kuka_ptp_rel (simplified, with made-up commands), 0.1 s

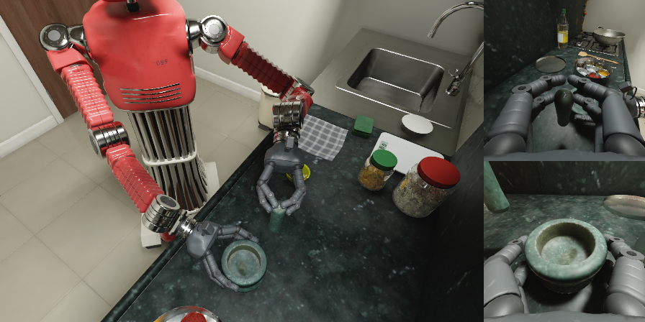R joints 61 -18 -24 40 53 -37 44, 752 212 35, 54 77 -35, 82 -57 0, 108, tips 18 -61 147, 18 64 147, -18 57 147, -18 -53 147. L joints 50 52 -28 105 50 -47 106, 704 302 197, 90 -31 -31, -33 -94 0, 2, tips 18 12 143, 18 -6 141, -18 -22 146, -18 22 146. Torso joints 366. Camera 999 145 721, -64 15 -76, 19 98 3

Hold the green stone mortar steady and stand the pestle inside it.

R: GRIP(93.3)
L: PTP_REL {A1 1.32, A2 -0.55, A3 -1.40, A4 -3.04, A5 7.71, A6 2.69, A7 -8.37}
L: GRIP(2.0)
